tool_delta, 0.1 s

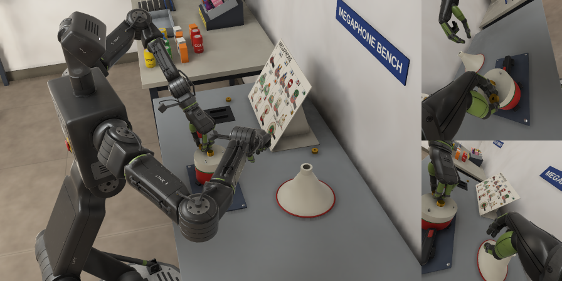R 55 961 1216, 6 98 20, 33 -21 92, 19, tips 15 30 124, 24 64 125, 6 64 125, -10 40 66, -21 39 59. L -118 1044 1394, -1 100 0, -72 0 70, 15, tips 15 -30 124, 25 -60 126, 6 -59 125, -10 -41 58, -21 -40 52. Base. Camera 1163, -5 59 80, 100 8 0

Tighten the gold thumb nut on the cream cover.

R500500500500500500501t500500500m500500500r500500500l501500499 L499500500500500518486t502474490i496516494m499512495r499499499l500500500 B500500500
